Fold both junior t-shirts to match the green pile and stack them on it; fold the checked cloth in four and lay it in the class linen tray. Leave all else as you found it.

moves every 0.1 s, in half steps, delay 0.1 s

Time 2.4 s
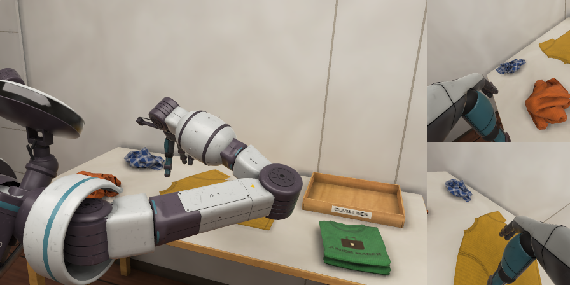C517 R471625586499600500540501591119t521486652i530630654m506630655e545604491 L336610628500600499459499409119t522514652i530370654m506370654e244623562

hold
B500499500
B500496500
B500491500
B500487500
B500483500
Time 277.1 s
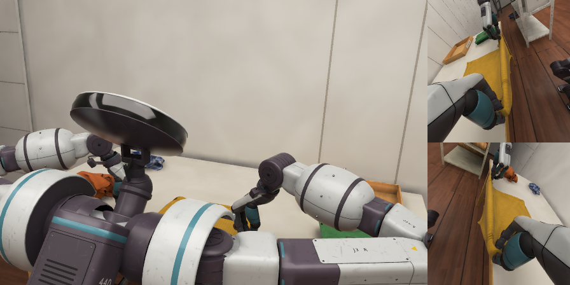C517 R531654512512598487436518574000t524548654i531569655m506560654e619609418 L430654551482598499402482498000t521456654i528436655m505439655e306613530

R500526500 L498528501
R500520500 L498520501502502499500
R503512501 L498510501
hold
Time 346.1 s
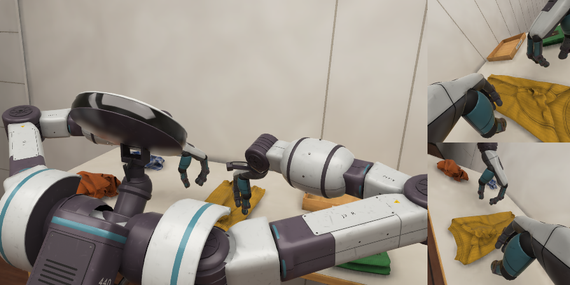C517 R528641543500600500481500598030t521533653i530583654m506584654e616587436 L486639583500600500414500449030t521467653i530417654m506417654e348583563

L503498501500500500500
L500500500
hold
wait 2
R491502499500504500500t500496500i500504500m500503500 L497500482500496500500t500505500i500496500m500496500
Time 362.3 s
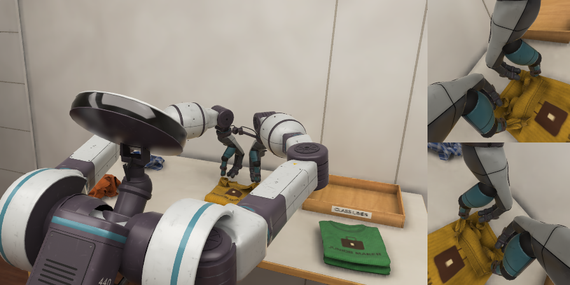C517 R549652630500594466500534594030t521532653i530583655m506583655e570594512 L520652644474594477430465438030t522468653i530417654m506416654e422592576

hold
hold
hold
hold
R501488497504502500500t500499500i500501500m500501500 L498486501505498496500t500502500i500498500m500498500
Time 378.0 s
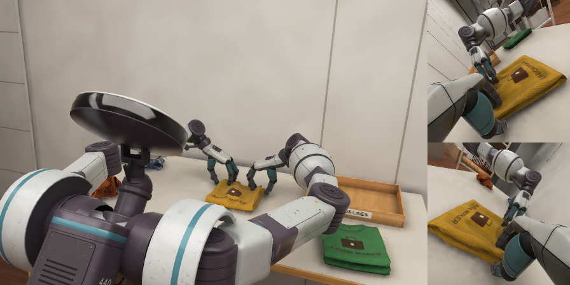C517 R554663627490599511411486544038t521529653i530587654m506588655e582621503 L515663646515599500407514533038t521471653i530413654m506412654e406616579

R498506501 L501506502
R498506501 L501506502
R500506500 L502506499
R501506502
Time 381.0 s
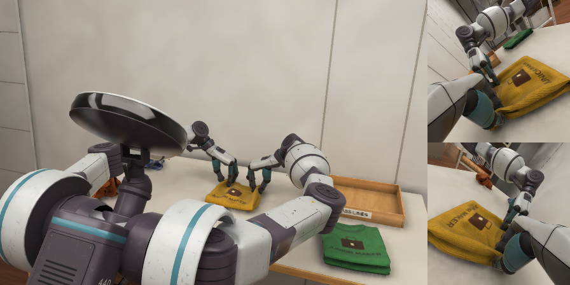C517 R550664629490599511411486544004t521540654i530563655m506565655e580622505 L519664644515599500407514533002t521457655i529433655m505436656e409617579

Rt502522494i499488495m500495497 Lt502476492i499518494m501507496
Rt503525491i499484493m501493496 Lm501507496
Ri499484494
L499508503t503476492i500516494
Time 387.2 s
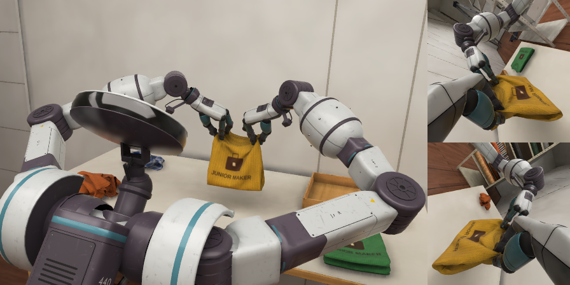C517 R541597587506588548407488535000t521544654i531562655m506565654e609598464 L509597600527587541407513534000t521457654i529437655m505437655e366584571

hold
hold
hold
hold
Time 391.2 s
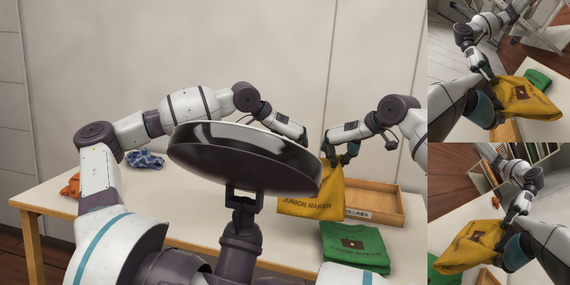C517 R597597534506588548407488535000t521544654i531562655m506565654e665598411 L565597547527587541407513534000t521457654i529437655m505437655e422584517

hold
hold
hold
hold
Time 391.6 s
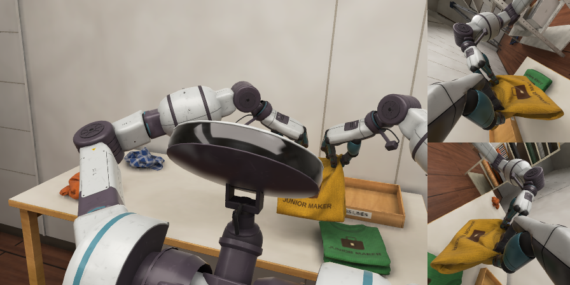C517 R597597533506588548407488535000t521544654i531562655m506565654e665598411 L565597546527587541407513534000t521457654i529437655m505437655e422584517

hold
hold
hold
hold
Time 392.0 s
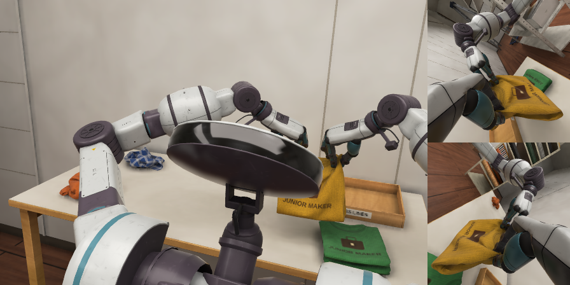C517 R597597533506588548407488535000t521544654i531562655m506565654e665598411 L565597546527587541407513534000t521457654i529437655m505437655e422584517

hold
hold
hold
R514500492500498500500 L513500488500498500500
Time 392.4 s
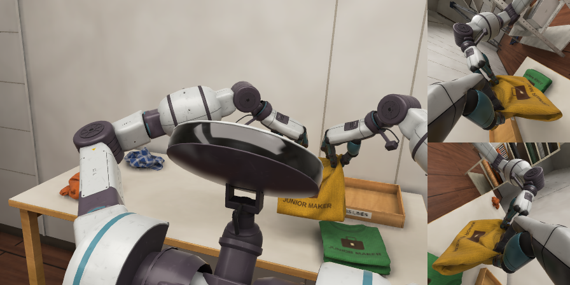C517 R597597534506588548407488535000t521544654i531562655m506565654e665598411 L565597546527587541407513534000t521457654i529437655m505437655e422584517

R531500481500496500500 L529500475500496500500
R552500468500494500500 L549500461500494500500
R564502461500494500500e517512457 L561500454500494500500e543472504
R567502462500492500500e517510452 L562502451500494500500
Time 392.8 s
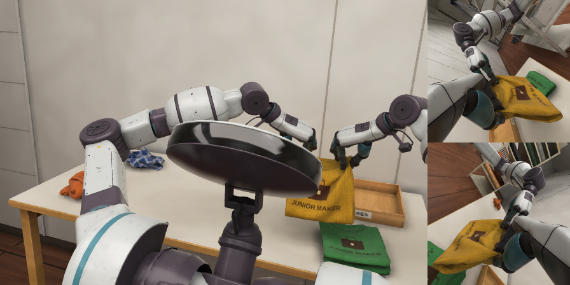C517 R605597529505587548406488532000t521544654i531562655m506565654e667600406 L573598540525588541406513531000t521457654i529437655m505437655e426582518

R563502464498492501500e514512460 L559500453502492499500
R556504467498494501500e512512465 L554502457502492499500
R553506470500494500500e510506466 L549504461500494500500
R547504472500494500500 L543506463500496500500
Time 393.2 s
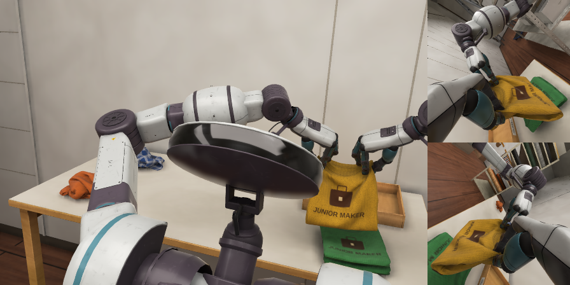C517 R618598521502587549404487527000t521544654i531562655m506565654e670602397 L585598531523587543404512526000t521457654i529437655m505437655e437575519

R542504475 L539504467500496500500
R535508480497496499500 L532506472500496500500
R528508484 L528508478t503475492
R521508487 L520510485500498500500
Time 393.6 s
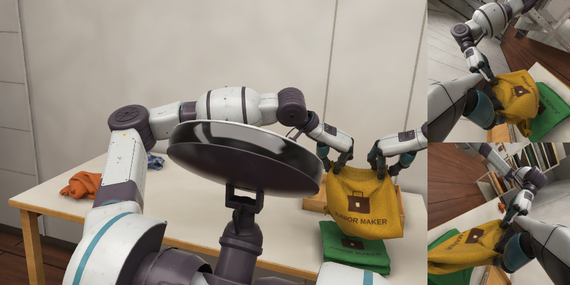C517 R627599516500587549404487523000t521544654i531562655m506565654e672604391 L593599524521588544403512523000t521457654i529437655m505437654e445572519

R516508491500498500500 L514510488499498498500
R509514494 L508512493
R504522499 L501522497
R500538500 L501538502e499510503
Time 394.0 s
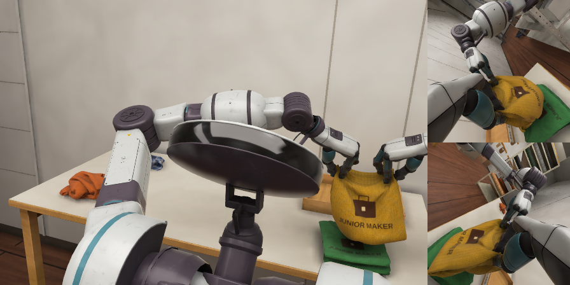C517 R630602514500587549403487522000t521544654i531562655m506565654e672606388 L596602522521587544403513522000t521457655i529437655m505437655e449572519

R501548502e503516486 L501548502
R500544500e503512486 L500544500
R500532500e501508493 L500532500
R500516500 L498516501
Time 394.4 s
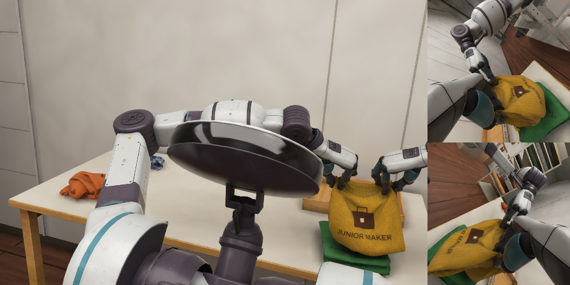C517 R630611514500587549403487522000t521544654i531562655m506565654e673609386 L596611522521588543403513522000t521457655i529437655m505437655e448575520

R500504500
L499500498
hold
hold
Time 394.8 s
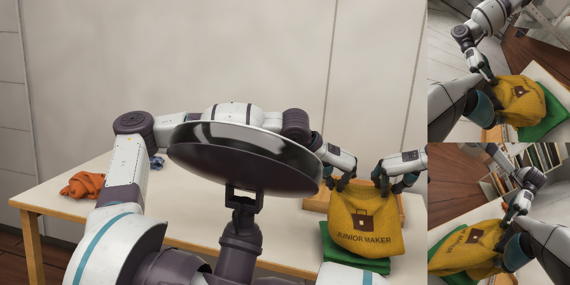C517 R630612515500587549403487522000t521544654i531562655m506565654e673610385 L596612522521587544403513522000t521457655i529437655m505437655e448576521

hold
hold
hold
hold
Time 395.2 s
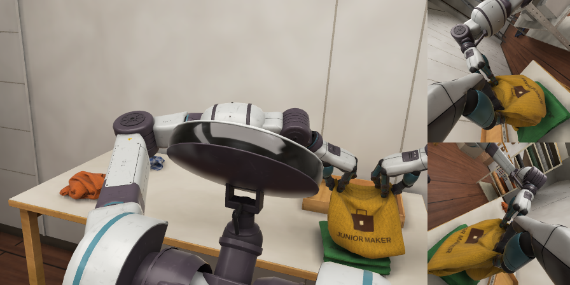C517 R630612515500587549403487522000t521544654i531562655m506565654e673610385 L596612522521587544403513522000t521457655i529437655m505437655e448576520

hold
hold
hold
hold
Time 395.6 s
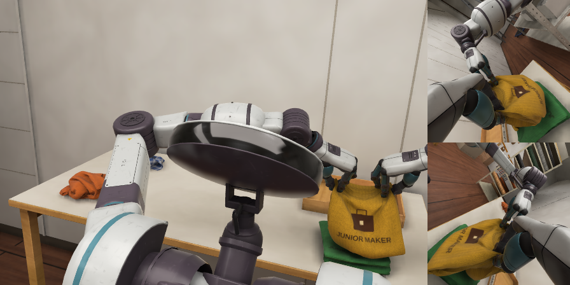C517 R630612515500587549403487522000t521544654i531562655m506565654e673610385 L596612522521587544403513522000t521457655i529437655m505437655e448576520

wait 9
R500498500 L500498500
R500486500 L500488500
R499472498 L500472500
R499454498 L500454500
R499440498 L500440500
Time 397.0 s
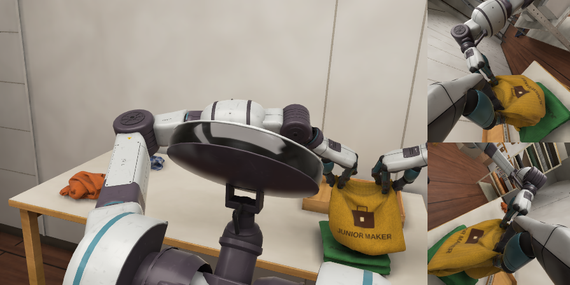C517 R630608514500587548403487522000t521544654i531562655m506565654e673609386 L596608522521587544403513522000t521457655i529437655m505437655e448575520

R498438501e497470519 L500438500e503466490
R500444500 L499444498e504468490
R500458500 L500458500
R498474501 L498474501
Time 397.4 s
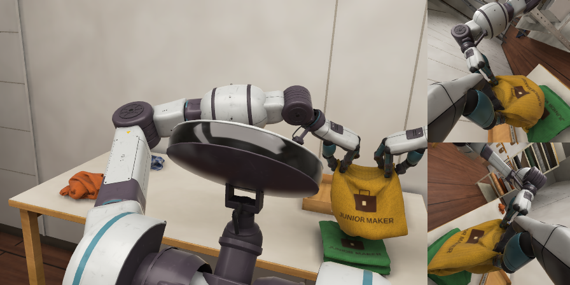C517 R630596514500587549403487522000t521544654i531562655m506565654e672603389 L596596522522587544403513522000t521457655i529437655m505437655e449569518

R496488506 L496488506
R491492510500502500500 L492492512
R484494515 L486494519500502500500
R477494518499504498500 L479494523500504500500
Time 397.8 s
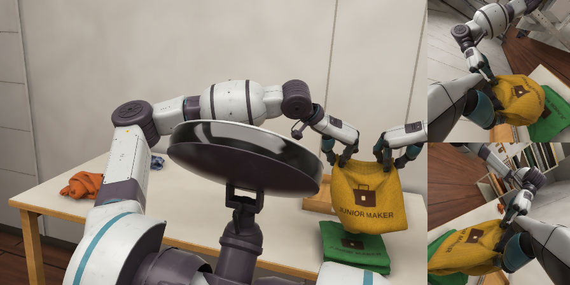C517 R628593516500587548404487523000t521544654i531562655m506565654e671601392 L595593524521587544403513522000t521457655i529437655m505437655e448569518

R471496525 L473496530500504500500
R467496531500506500500 L469496536500504500500
R464496534502506499500e492490527 L465496542501506502500e470516501
R458496536502506499500e490486530 L461496548501506502500e468514500
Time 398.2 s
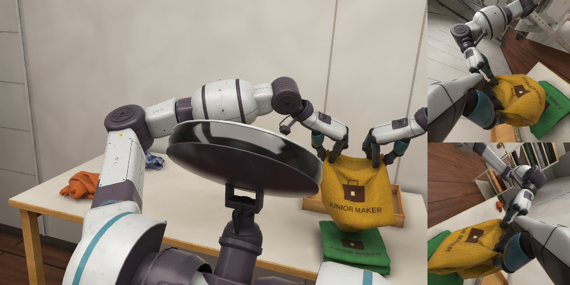C517 R622592522502588548404488527000t521544654i531562655m506565654e670600397 L589592530523587543404513525000t521457655i529437655m505437655e443572519

R454496540500508500500e486488536 L458496551500508500500e463520500
R448498547500508500500e484486541 L453498555500508500500
R446498552503508501500 L448500564500508500500
R444498553502510499500 L447500567500508500500
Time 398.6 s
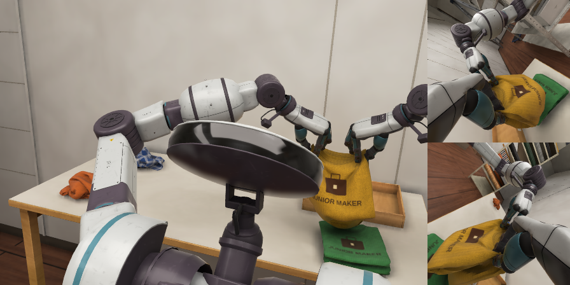C517 R612591531505588548406488532000t521544654i531562655m506565654e667597405 L579591542525587542406512531000t521457655i529437655m505437655e436576519

R443498551500510500500 L448498564498508501500
R444498548500508500500e477484546 L450498559499508503500e474520500
R457500539502506499500e481486533 L461500548501506502500e481510497
R472498526502506499500e487492522 L472500533500504500500
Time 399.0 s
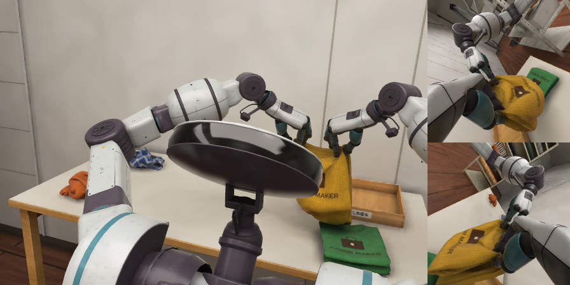C517 R600591542508588547408489538000t521544654i531562655m506565654e662594416 L568591555528588540408512537000t521457655i529437655m505437655e429583519

R487498512e494498511 L487500516
R497500503e499502503
Re501500497
L500500500501500502500
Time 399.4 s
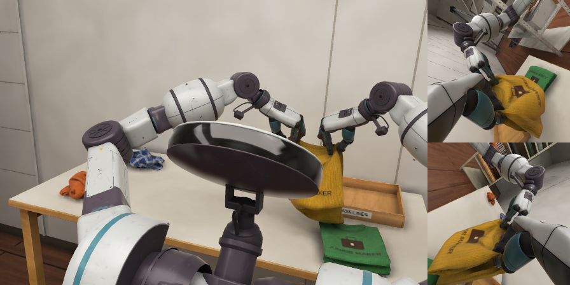C517 R597591544509588547409488540000t521544654i531562655m506565654e660593420 L566591558528588539408512538000t521457655i529437655m505437655e428584519

hold
hold
hold
hold
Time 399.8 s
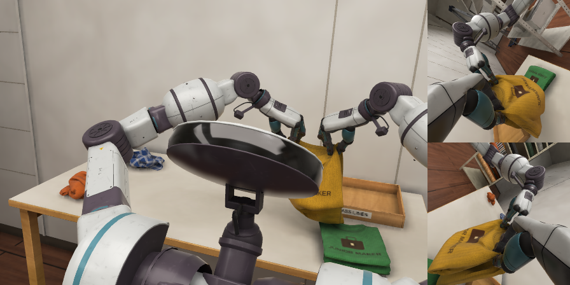C517 R597591544509588547409488540000t521544654i531562655m506565654e660593420 L565591559528588539408512538000t521457655i529437655m505437655e428584519

hold
hold
B501502500
B502505500
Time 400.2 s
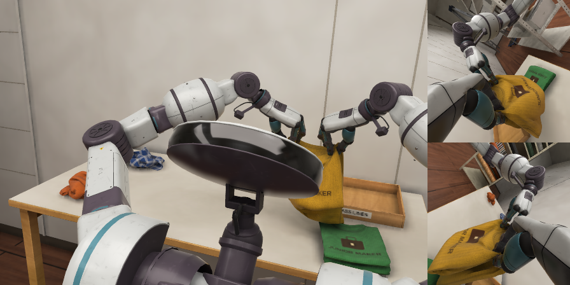C517 R597591544509588547409488540000t521544654i531562655m506565654e660593420 L565591558528588539408512538000t521457655i529437655m505437655e428584519

B503509500
B505513500
L498500501 B507517500
B508520500
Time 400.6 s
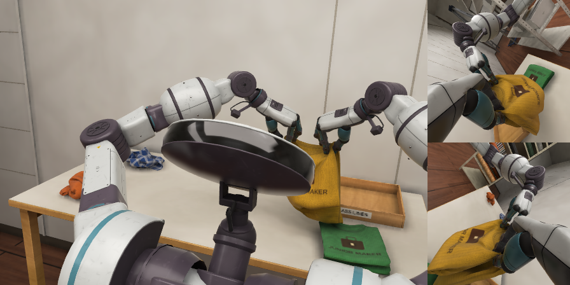C517 R594591547509588547409488540000t521544654i531562655m506565654e657593422 L562591562528588540408512538000t521457655i529437655m505437655e425584521

B510523499
B511526499
B512530500
B513532500
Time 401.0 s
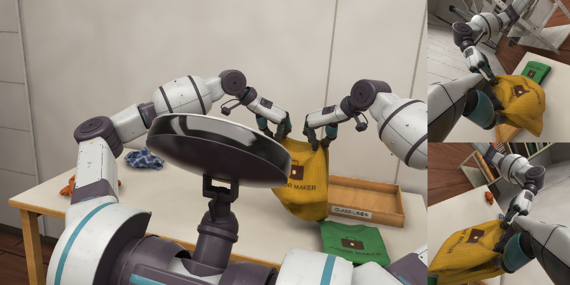C517 R586591556509588547409488540000t521544654i531562655m506565654e650593430 L555591570528588539408512539000t521457655i529437655m505437655e418584529

B514534499
B514536499
B514537500
B515537500
